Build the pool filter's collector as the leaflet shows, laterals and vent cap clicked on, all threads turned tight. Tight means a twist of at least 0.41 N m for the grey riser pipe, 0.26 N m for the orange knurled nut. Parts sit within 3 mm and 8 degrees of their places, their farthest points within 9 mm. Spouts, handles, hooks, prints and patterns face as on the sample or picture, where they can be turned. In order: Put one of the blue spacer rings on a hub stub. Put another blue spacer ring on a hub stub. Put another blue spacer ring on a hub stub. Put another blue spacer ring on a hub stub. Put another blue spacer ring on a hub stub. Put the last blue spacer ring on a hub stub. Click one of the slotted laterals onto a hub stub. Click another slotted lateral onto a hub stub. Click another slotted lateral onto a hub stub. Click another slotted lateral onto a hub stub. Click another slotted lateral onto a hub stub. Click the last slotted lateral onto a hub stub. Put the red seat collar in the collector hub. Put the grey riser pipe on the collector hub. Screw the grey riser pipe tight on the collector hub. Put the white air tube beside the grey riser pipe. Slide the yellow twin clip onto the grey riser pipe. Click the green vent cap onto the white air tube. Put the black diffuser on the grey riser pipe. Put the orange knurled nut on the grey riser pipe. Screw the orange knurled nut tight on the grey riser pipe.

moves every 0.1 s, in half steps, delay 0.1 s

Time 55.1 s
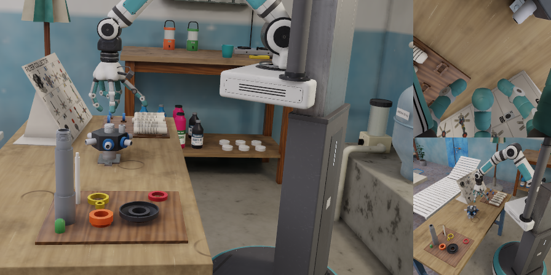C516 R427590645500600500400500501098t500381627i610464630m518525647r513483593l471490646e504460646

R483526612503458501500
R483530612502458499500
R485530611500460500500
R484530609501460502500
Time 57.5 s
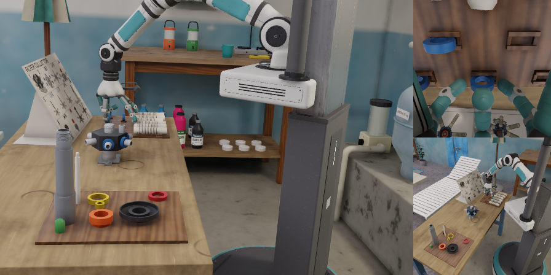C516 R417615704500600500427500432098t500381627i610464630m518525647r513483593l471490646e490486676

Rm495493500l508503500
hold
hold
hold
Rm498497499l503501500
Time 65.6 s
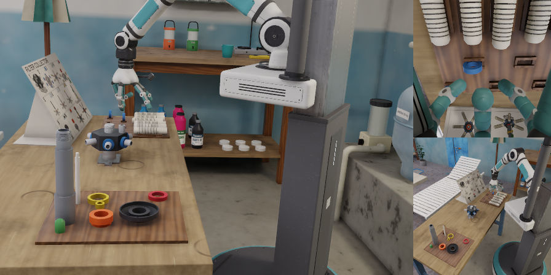C516 R430605714500600499426500433098t500381627i610464630m519525646r513483593l471490646e499474679

R501504515501498502500
hold
hold
hold
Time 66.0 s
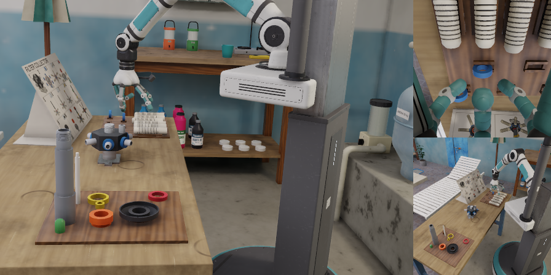C516 R430606717500600500427500432098t500381627i610464630m519525646r513483593l471490646e499476681

R502510499
R502522499
R502530499
R500528500
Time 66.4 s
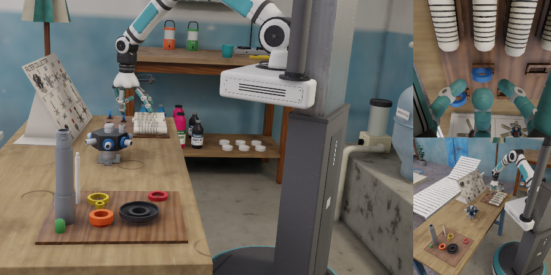C516 R430609717500600500427500432098t500381627i610464630m519525646r513483593l471490646e498478682

R501526502
R501518502
R503508501
hold
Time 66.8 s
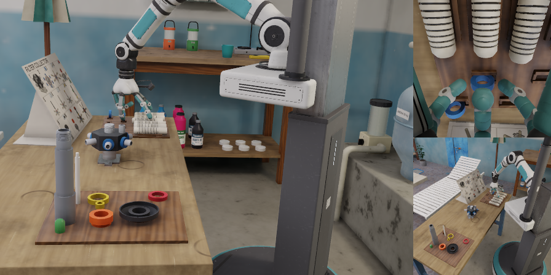C516 R430615717500600500427500432098t500381627i610464630m519525646r513483593l471490646e496482683

hold
R502498499m495493500l508503500
hold
Rm495494500
R503498501
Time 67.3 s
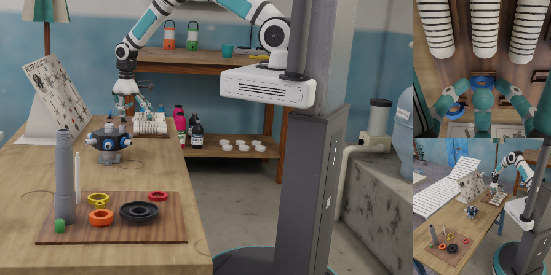C516 R430615717500600500427500432094t500381627i610464630m515520647r513483593l476492647e496482683

Rm498497500l503501500
Rm496496500l505502499
Rm495495499l506503499
Rm494495498l507503498
Rm494494496l508504497
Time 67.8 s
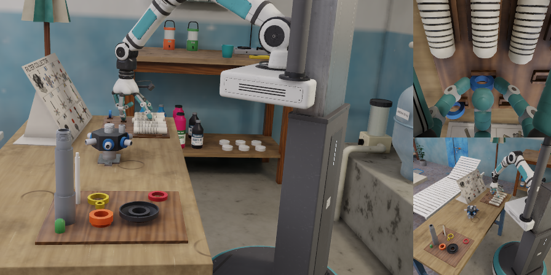C516 R430614717500600500427500432093t500381627i610464630m514519648r513483593l478492648e496482683

Rm493494495l509504495
hold
hold
R502478499
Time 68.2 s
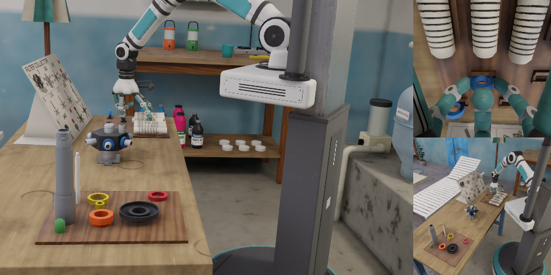C516 R430615717500600500427500432093t500381627i610464630m514518647r513483593l478492647e496482683

R502456492500498500500
R499442460500494500500
R496442425500490500500
R493446399500488500500
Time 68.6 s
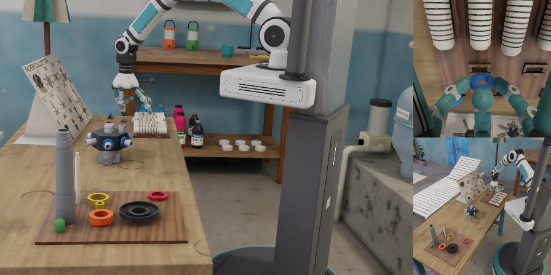C516 R430607713500600500428500430093t500381627i610464630m514518647r513483593l479492647e498476680

R493450390500488500500
R491452387500488500500
R493452386500486500500
R493452386497486499500
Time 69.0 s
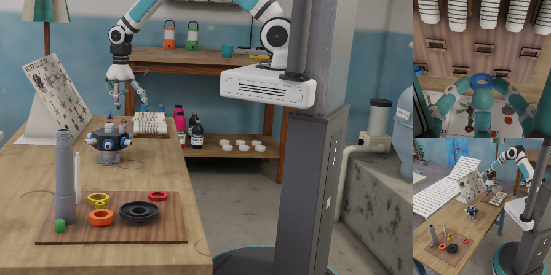C516 R427595687500600501436501424093t500381627i610464630m514518647r513483593l479492647e502464663

R493452386497486499500
R493458386500486500500
R494464383500486500500
R493476381497486499500
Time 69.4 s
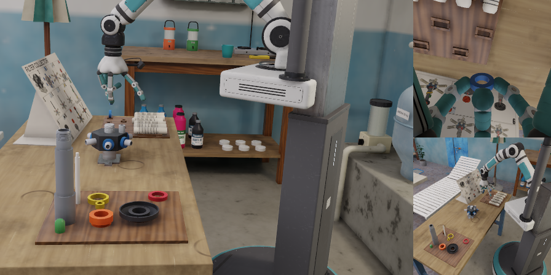C516 R425587665500600501443501418093t500381627i610464630m514518647r513483593l479492647e504460654

R492488379497486499500
R492500379498486501500
R491508378498486501500
R492514379500486500500
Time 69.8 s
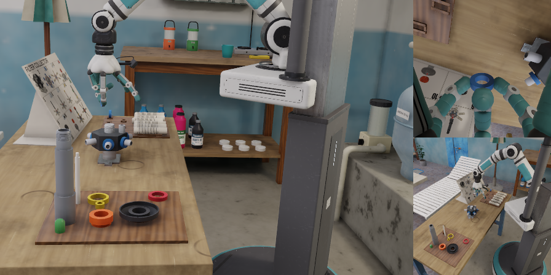C516 R423584638500600501452501412093t500381627i610464630m514518647r513483593l479492647e504459643

R493516379500486500500
R493516379498486501500
R492516379498486501500
R492522384498486501500
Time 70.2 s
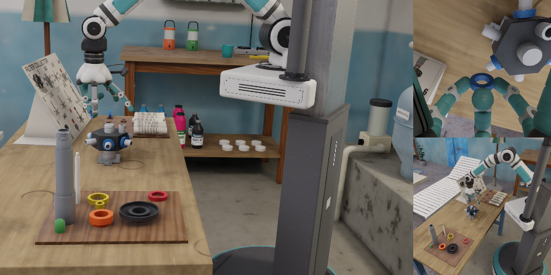C516 R421588608500600501463501407093t500381627i610464630m514518647r513483593l479492647e500466628

R494532396498488501500
R500550436498490501500
R504562478498494501500
R504554500
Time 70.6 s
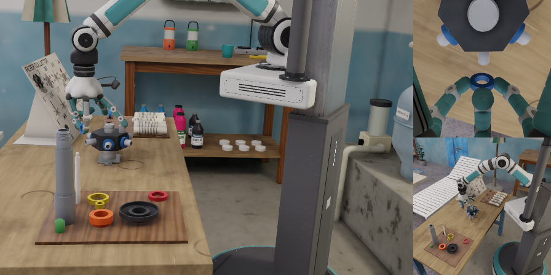C516 R420596590500600501470501405093t500381627i610464630m514518647r513483593l479492647e497473620

R504536503498498501500
R504516503
hold
hold
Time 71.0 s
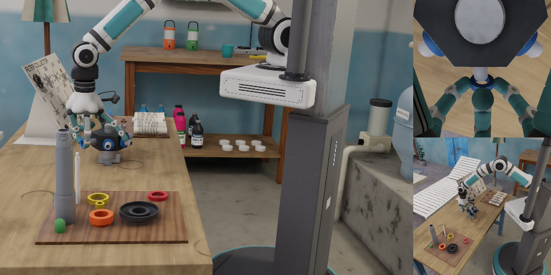C516 R420605590500600500472500404093t500381627i610464630m514518647r513483593l479492647e494478619

hold
hold
R509496509
R517496514500502500500
R523496517
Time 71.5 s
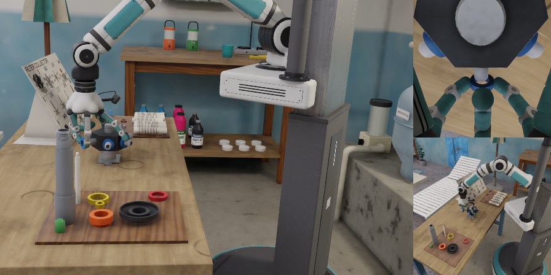C516 R420604591500600500472500404093t500381627i610464630m514518647r513483593l479492647e495477619

R525498516
R522498515
R519496515
R512496509
